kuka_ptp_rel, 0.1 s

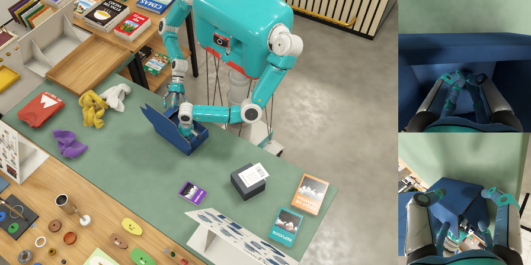R joints 10 37 -55 119 -2 -49 -53, 376 -110 64, 65 42 -63, -58 81 -6, 85, tips 0 -50 123, 47 0 123, 0 49 123, -52 0 123. L joints 37 6 -44 73 29 -87 -82, 451 48 15, 10 -8 -99, 66 75 1, 0, tips 0 4 123, 6 0 123, 0 -5 123, -6 0 124. Torso joints 544. Base. Camera 995 894 1501, -34 -46 -82, -72 69 -8

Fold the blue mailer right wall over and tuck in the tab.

R: PTP_REL {A1 -0.66, A2 -0.83, A3 0.17, A4 -0.15, A5 -2.12, A6 -0.22, A7 0.23}
R: GRIP(87.1)
R: SET_index({index_x -1.3, index_y 0.0, index_z 0.0})
R: SET_middle({middle_x 0.0, middle_y -1.2, middle_z 0.0})
R: SET_ring({ring_x -2.7, ring_y 0.0, ring_z -0.1})
